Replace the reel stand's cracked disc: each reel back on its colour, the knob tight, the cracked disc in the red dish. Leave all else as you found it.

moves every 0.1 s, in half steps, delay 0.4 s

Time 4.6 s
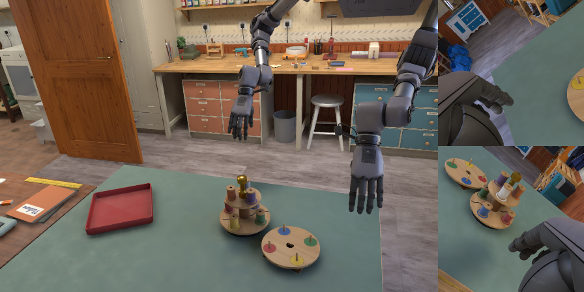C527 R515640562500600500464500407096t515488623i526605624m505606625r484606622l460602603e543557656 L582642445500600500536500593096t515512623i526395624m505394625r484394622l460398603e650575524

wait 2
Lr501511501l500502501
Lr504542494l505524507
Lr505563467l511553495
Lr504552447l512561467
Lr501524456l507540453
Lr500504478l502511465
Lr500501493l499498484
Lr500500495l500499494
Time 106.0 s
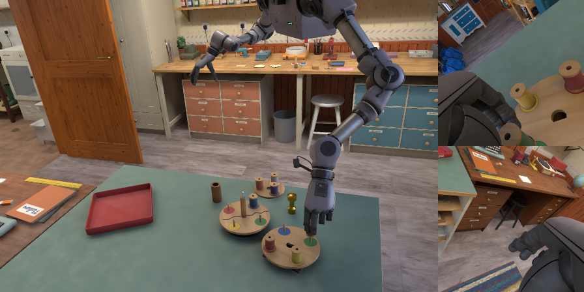C527 R470620683500600500405500470096t515488623i526605624m505606625r484606622l460602603e555573745 L552667447498600499536502593021t514471624i522435625m505436625r488458556l472460551e623585514

L500514500t504480494m500509497r500499500l500499500
hold
hold
hold
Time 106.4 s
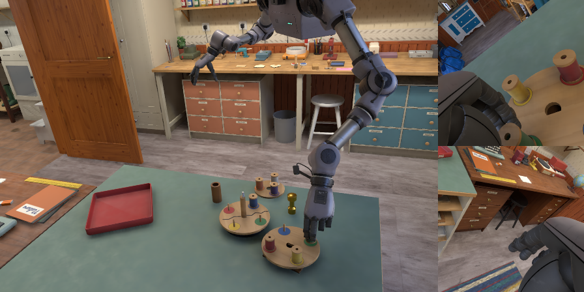C527 R470620683500600500405500470096t515488623i526605624m505606625r484606622l460602603e555573745 L552673446497600499536502593021t514471624i522435625m505436625r488458556l472460551e619589518

Lt502484495i499510497m500506497
Lt500495499i500503499m500502499
Lt500501500i500499500m500499500
hold
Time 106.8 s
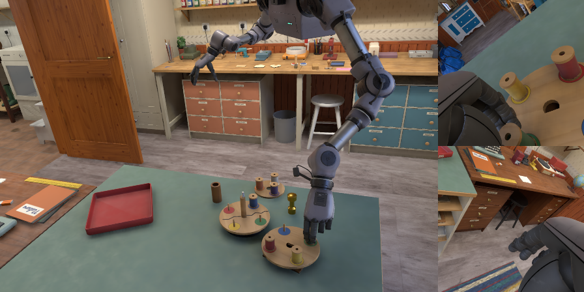C527 R470620683500600500405500470096t515488623i526605624m505606625r484606622l460602603e555573745 L552674446498600499536502593021t516471624i522435625m505437625r488457556l472460551e618591519

Li500499500m500499500
Lt500501500i500499500m500499500
Lt500503500i500497500m500497500
Lt500507500i501494500m500492500r500501503l500501502
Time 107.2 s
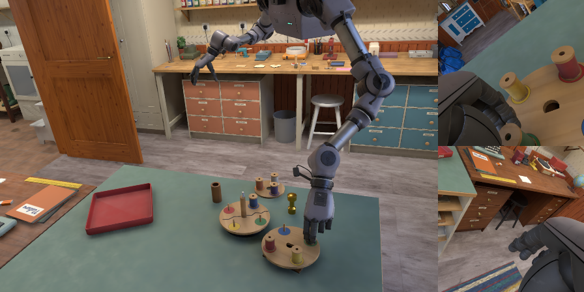C527 R470620683500600500405500470096t515488623i526605624m505606625r484606622l460602603e555573745 L552674446498600499536502593024t515473624i522433625m505436625r488457556l472459551e618591519

Lt500509500i501492500m500490500r500503506l501502505
Lt500506500r500503506l501502506
Lr500502506l500502505
Lr500500505l500501503
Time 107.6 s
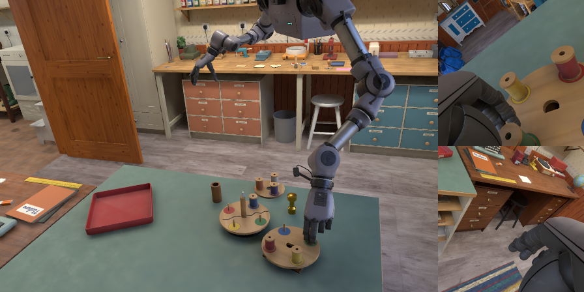C527 R470620683500600500405500470096t515488623i526605624m505606625r484606622l460602603e555573745 L552674446498600499536502593028t515475624i522431626m505433625r488457556l472460551e618591519

L500496500l500500502
L500478500r500500502
L500456500l500500501
L496432504
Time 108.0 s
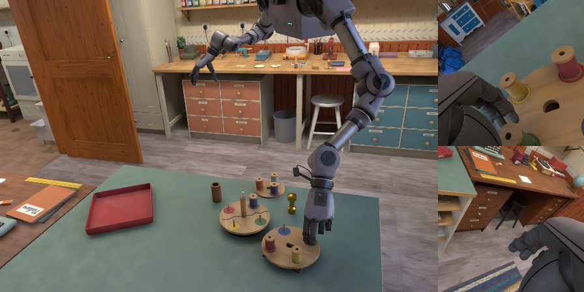C527 R470620683500600500405500470096t515488623i526605624m505606625r484606622l460602603e555573745 L552674446498600499536502593043t515482624i523424626m505424625r489460564l473462558e618591519

L488422516499500501500
L469440542492504503500
L453472566487510505500
L441498582485512508500
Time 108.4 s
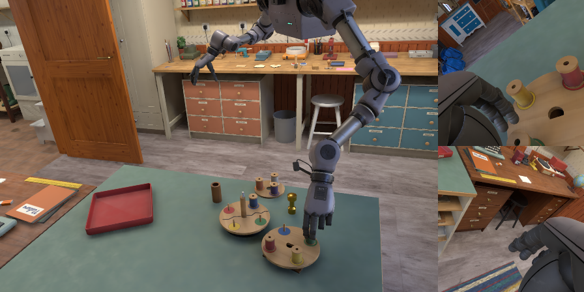C527 R470620683500600500405500470096t515488623i526605624m505606625r484606622l460602603e555573745 L552665447497600498536502593043t515482624i523424626m505424625r489460566l473462559e624584514

L439512582483512506500
L439520582483512506500
L437520584485512508500
L441520582485510508500
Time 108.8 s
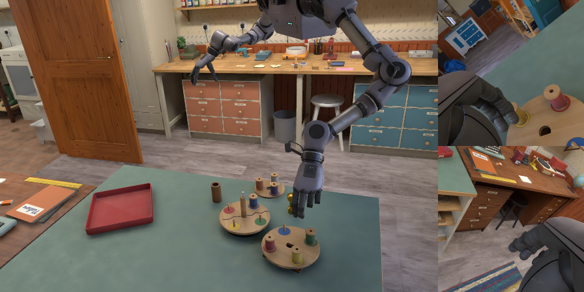C527 R470620683500600500405500470096t515488623i526605624m505606625r484606622l460602603e555573745 L543657459493599490541512590043t515482624i523424626m505424625r489460566l473462559e627586519

L441520582485512508500
L443520580486512509500
L444518576486512509500
L455514562489508509500
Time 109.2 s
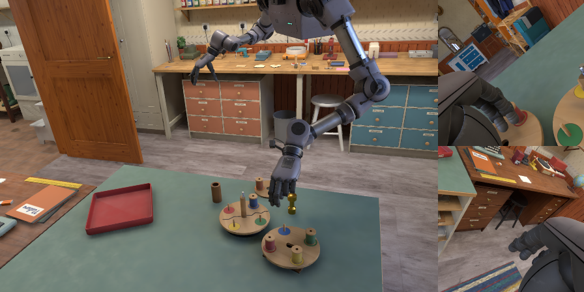C527 R470620683500600500405500470096t515488623i526605624m505606625r484606622l460602603e555573745 L529661477487597478547525584043t515482624i523424626m505424625r489460566l473462559e620601540

L468510541492506506500
L484506521
hold
hold
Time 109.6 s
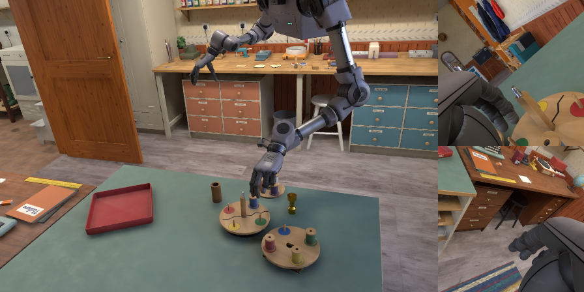C527 R470620683500600500405500470096t515488623i526605624m505606625r484606622l460602603e555573745 L517664493480593469551537578043t515482624i523424626m505424625r489460566l473462559e612608556

hold
hold
hold
hold
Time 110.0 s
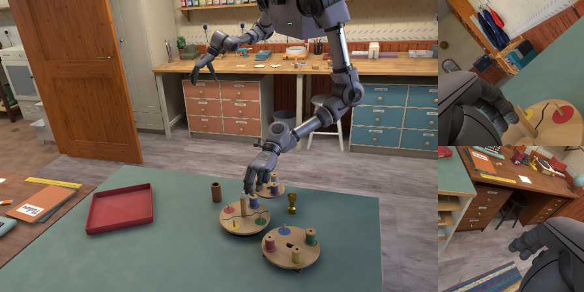C527 R470620683500600500405500470096t515488623i526605624m505606625r484606622l460602603e555573745 L515665495478592468552539576043t515482624i523424626m505424625r489460566l473462559e611609559

L500498497
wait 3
L501520501t500502500i500499500m500498500
L501538501i500498500
L500550503
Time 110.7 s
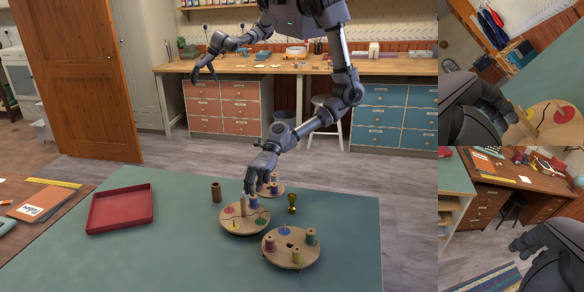C527 R470620683500600500405500470096t515488623i526605624m505606625r484606622l460602603e555573745 L515665495478592468552538576043t515482624i523424626m505424625r489460566l473462559e611609558

L500552500
L500542500
L500532500
L501518501
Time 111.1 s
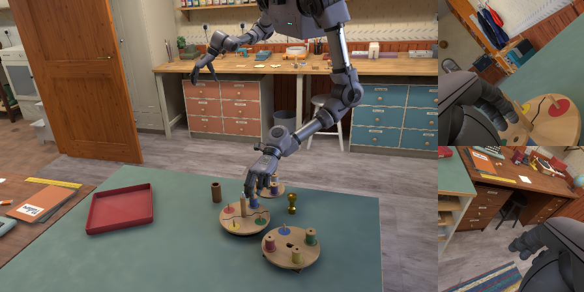C527 R470620683500600500405500470096t515488623i526605624m505606625r484606622l460602603e555573745 L515672495478592468552539576046t515484624i523422626m505422625r489460566l473462559e609609558

hold
hold
hold
L499500499t500498500i500502500m500502500
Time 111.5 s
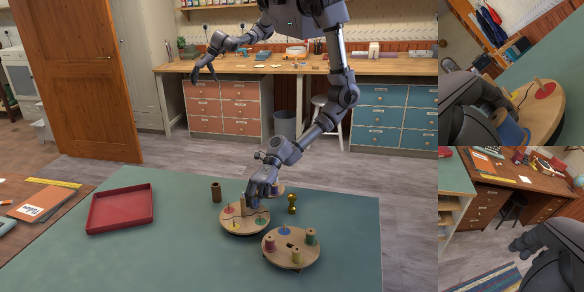C527 R470620683500600500405500470096t515488623i526605624m505606625r484606622l460602603e555573745 L515679495478592468552539576047t515484624i523422626m505422625r489460566l473462559e606610556

Lt500494500i499506500m500505500
L499500499t500491500i499509500m500509500
Lt500489500i499510500m500510500
Lt500499500i499511500m500511500
Lt500499499i500502499m500500499
Lt501491498i500502498m500501498r500500499l500500499
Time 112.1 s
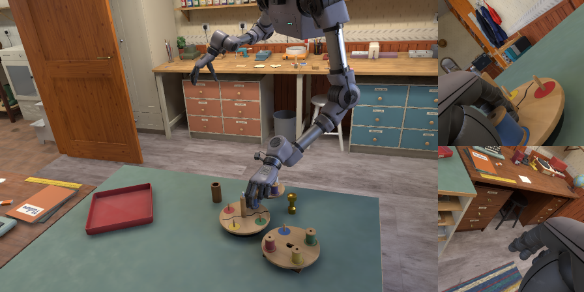C527 R470620683500600500405500470096t515488623i526605624m505606625r484606622l460602603e555573745 L515679495478592468552539576043t515482624i523424626m505424625r489460566l473462559e606610556

Lt502482496i500503498m500502497r500500497l500500497
Lt502479495i499508498m500507497
Lt501482496r500500497
Li499511498m500509497r500500497l500500498
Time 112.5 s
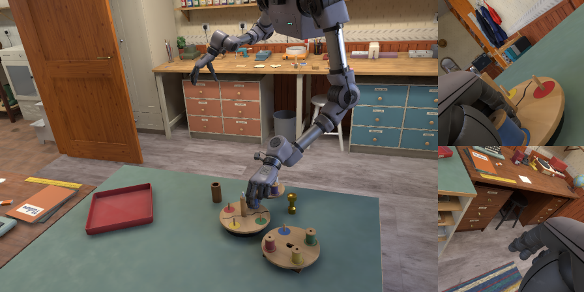C527 R470620683500600500405500470096t515488623i526605624m505606625r484606622l460602603e555573745 L515679495478592468552539576034t515480624i522432626m505432626r489460566l473462559e606610556

Lt502483496i499510498l500500498
Lr500500497l500500498
Lm500508498r500499497l500499498
Ll500499498
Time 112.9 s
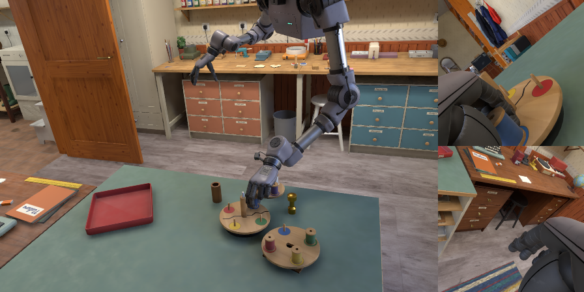C527 R470620683500600500405500470096t515488623i526605624m505606625r484606622l460602603e555573745 L515679495479592468552538576031t515476624i523430625m505430625r489460562l473462556e606610556

Lr500499498l500499498
L500498500r500499498l500499498
hold
Lr500499499l500499499
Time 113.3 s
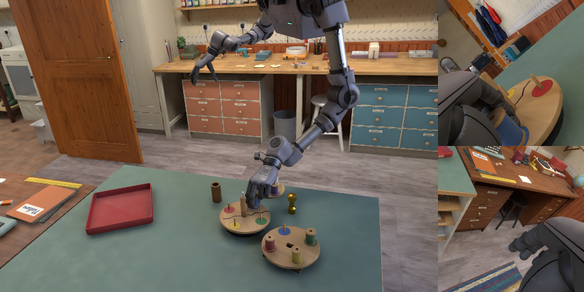C527 R470620683500600500405500470096t515488623i526605624m505606625r484606622l460602603e555573745 L515679495479592468552538576031t515477624i522431625m505431625r488459559l473462554e606610556

Lr500499499l500499499
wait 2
L499482501
L499462501
L500452500
L501450499m500508497
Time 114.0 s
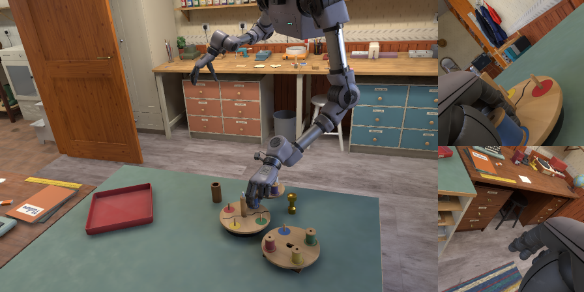C527 R470620683500600500405500470096t515488623i526605624m505606625r484606622l460602603e555573745 L515679495479592468552538576031t515477624i522431625m505431625r488457556l472460551e606610556

L500450500
L499446499
L500448500
L500446500
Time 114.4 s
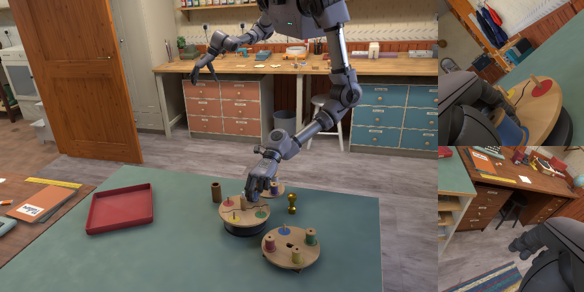C527 R470620683500600500405500470096t515488623i526605624m505606625r484606622l460602603e555573745 L515670495478592469552538576031t515477624i522431625m505431625r488457556l472460551e609609558

L500448500
L499450499
L499454499
L500460500
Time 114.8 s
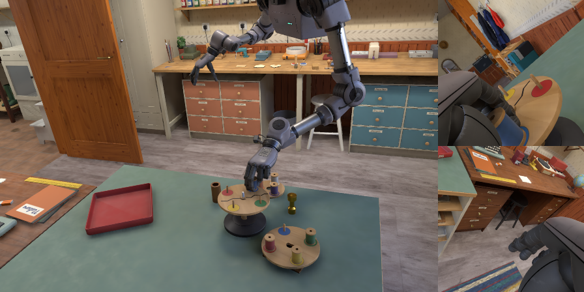C527 R470620683500600500405500470096t515488623i526605624m505606625r484606622l460602603e555573745 L515660495478592469552538576031t515477624i522431625m505431625r488457556l472460551e612608559

L500476500
hold
hold
hold
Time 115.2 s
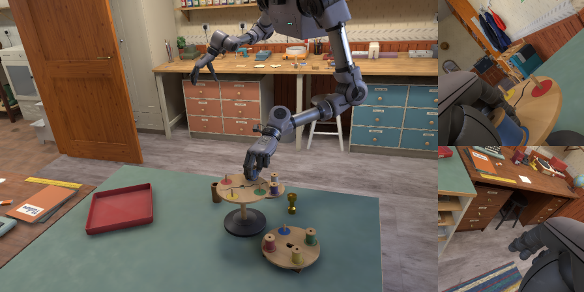C527 R470620683500600500405500470096t515488623i526605624m505606625r484606622l460602603e555573745 L515650495478592468552538576031t515477624i522431625m505431625r488457556l472460551e614608559

B500500499
B504500493
Lt501482496 B510500482
B516500468
B522499456
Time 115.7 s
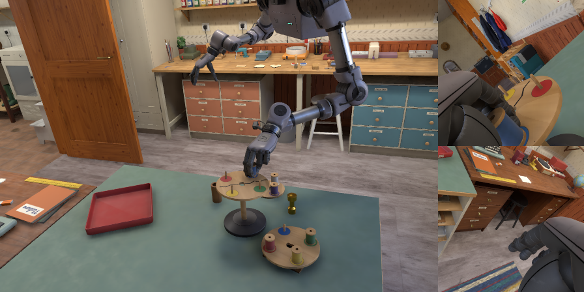C527 R470620683500600500405500470096t515488623i526605624m505606625r484606622l460602603e555573745 L515648495478592468552538576031t515477624i522431625m505431625r488457556l472460551e614608559

B528498445
B533498437
B537498429
B537498427
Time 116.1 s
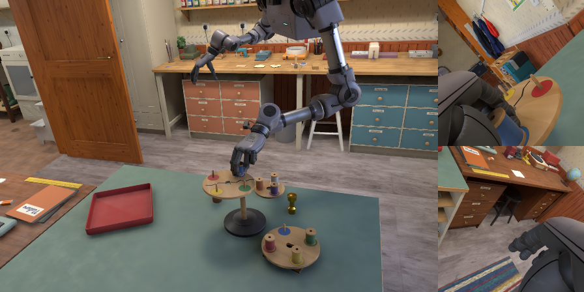C527 R470620691500600500402500479096t515488623i526605624m505606625r484606622l460602603e560573746 L498648500476592470559538571031t515477624i522431625m505431625r488457556l472460551e602608554

B538498425
B537498427
B536498430
Lt502482496 B533498436
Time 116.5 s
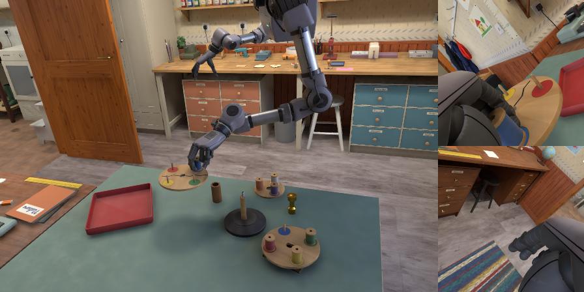C527 R471620709500600500400500499096t515488623i526605624m505606625r484606622l460602603e570573744 L458648517470592476572538557031t515477624i522431625m505431625r488457556l472460551e572608548

B528498446
B522499456
B516500468
B509500481
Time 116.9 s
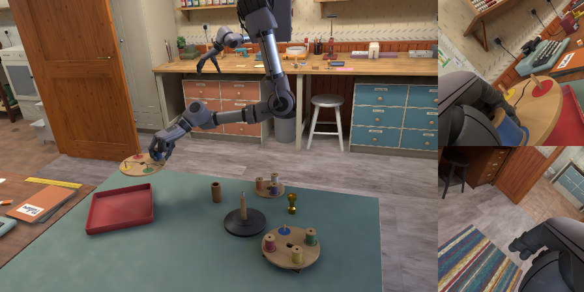C527 R476620727500600500402500521096t515488623i526605624m505606625r484606622l460602603e581573740 L423648542466592483583538541031t515477624i522431625m505431625r488457556l472460551e541608549

hold
hold
hold
hold
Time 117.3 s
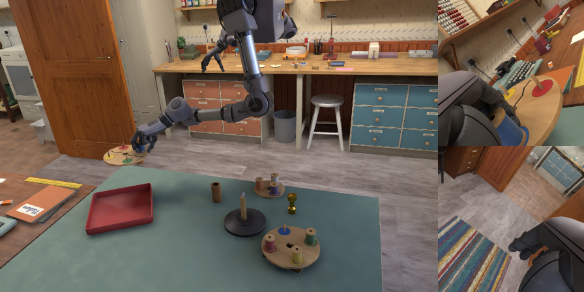C527 R480620736500600500405500531096t515488623i526605624m505606625r484606622l460602603e586573738 L408648557464592486587538532031t515477624i522431625m505431625r488457556l472460551e526608551

hold
hold
L500500500t503482496
hold
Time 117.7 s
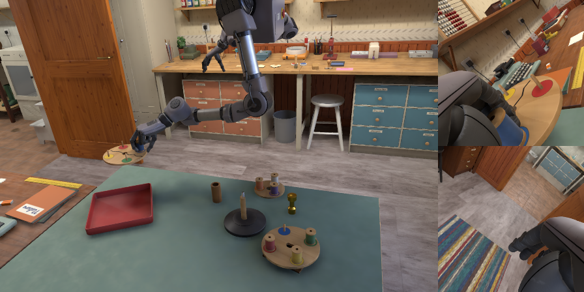C527 R481620735500600500405500531096t515488623i526605624m505606625r484606622l460602603e586573738 L409648557464592487587538532031t515477624i522431625m505431625r488457556l472460551e526608551

L499500499500498500500
L497506492500494500500t502482495
L494514483500490500500t501482495
L489522471500482500500
L486528462500476500500
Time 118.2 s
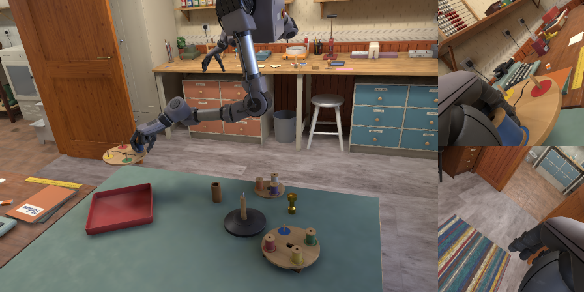C527 R481620735500600500405500531096t515488623i526605624m505606625r484606622l460602603e586573738 L409648557464592486587538532031t516477624i522431625m505431625r488457556l472460551e526608551

L482536454499470499500
L481542450499466499500
L479542446499464499500
L479542446500464497500
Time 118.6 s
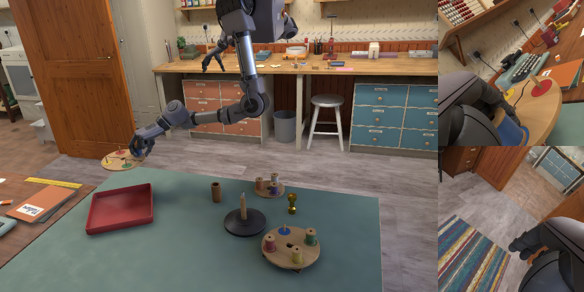C527 R481620735500600500405500531096t515488623i526605624m505606625r484606622l460602603e586573738 L406653550467593482582538543031t515477624i522431625m505431625r488457556l472460551e522608551

L479542446501466499500
L481540450500468500500
L484536453499470499500
L486528465499476499500
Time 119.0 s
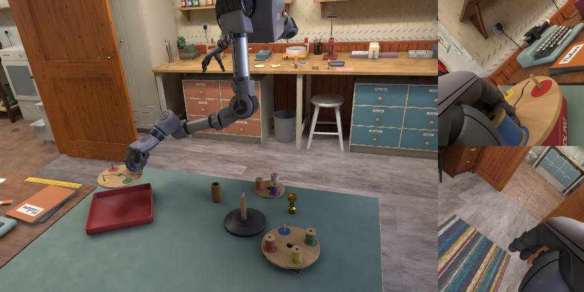C527 R481620735500600500405500531096t515488623i526605624m505606625r484606622l460602603e586573738 L402663538474593474568536564031t515477624i522431625m505431625r488457556l472460551e510610552

L489522474499482499500
L494514483500488500500
L498506490500494500500
hold
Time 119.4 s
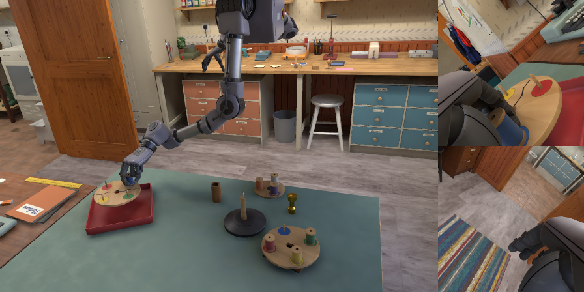C527 R481620736500600500405500531096t515488623i526605624m505606625r484606622l460602603e586573738 L399670529481593470554536576031t515477624i522431625m505431625r488457556l472460551e501609554

hold
hold
hold
Lm500507498
